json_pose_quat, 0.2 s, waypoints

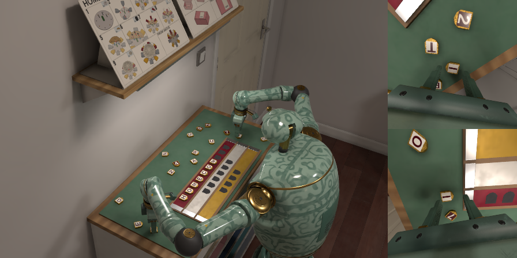R 495 -319 55, -1 0 -100, -27 96 0, 51. L 451 422 47, -1 0 -100, -70 71 1, 51. Base. Camera -316 1269 1407, 45 -65 -61, -81 -59 3
{"right": {"position": [0.495, -0.319, 0.055], "rotation": [0.003, 0.134, -0.991, -0.001], "gripper": 0.051}, "left": {"position": [0.451, 0.422, 0.047], "rotation": [0.003, 0.380, -0.925, -0.002], "gripper": 0.051}, "base": [0.000, 0.000, 0.000]}

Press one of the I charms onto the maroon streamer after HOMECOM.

{"right": {"position": [0.496, -0.333, 0.048], "rotation": [0.000, 0.093, -0.996, 0.001]}, "left": {"position": [0.451, 0.422, 0.046]}}
